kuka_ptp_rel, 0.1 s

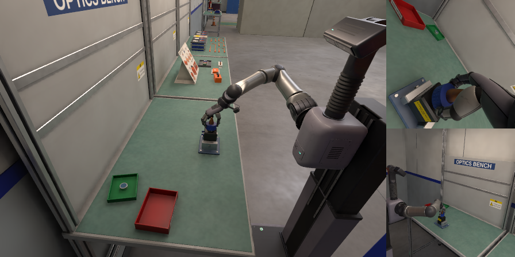R joints 153 73 28 125 77 52 -135, 465 -225 135, 0 0 -100, 99 13 0, 47, tips 12 10 105, 20 69 105, 6 70 105, -8 36 47. Torso joints 784. Base. Camera 525 667 710, 3 -83 -56, -100 -5 3

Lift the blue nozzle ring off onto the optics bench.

PTP_REL {A1 0.77, A2 -0.23, A3 1.21, A4 -0.40, A5 1.89, A6 1.34, A7 -0.91}
GRIP(31.7)
